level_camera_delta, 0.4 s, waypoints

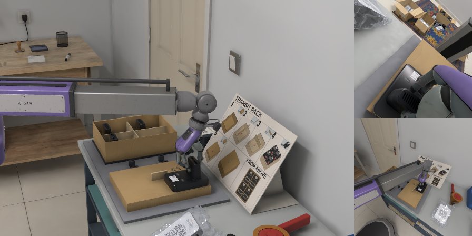R 70 835 1526, 27 96 11, -88 29 -37, 26, tips 15 27 122, 24 67 123, 6 67 122, -8 31 76, -18 31 68. Base. Camera 945, 1 40 92, 100 -2 0

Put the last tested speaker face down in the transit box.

R500494500500500501485t503527489i498481495m500489496r500499494l502498493
